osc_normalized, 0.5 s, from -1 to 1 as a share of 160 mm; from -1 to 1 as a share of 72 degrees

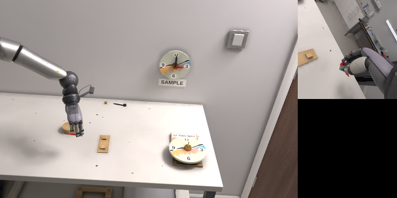R 241 -480 115, 0 0 -100, -100 -8 0, 8, tips 13 28 105, 21 50 106, 6 49 106, -9 35 50. Base. Camera -642 -496 830, 81 -23 -54, -24 -97 6

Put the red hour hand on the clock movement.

[0.000, 0.005, 0.003, 0.000, 0.000, 0.000, 1.00, 0.006, 0.000, -0.002, 0.000, 0.000, 0.000, 0.000, 0.000, 0.000, 0.000, 0.000, -0.006, -0.017, -0.332, 0.000]
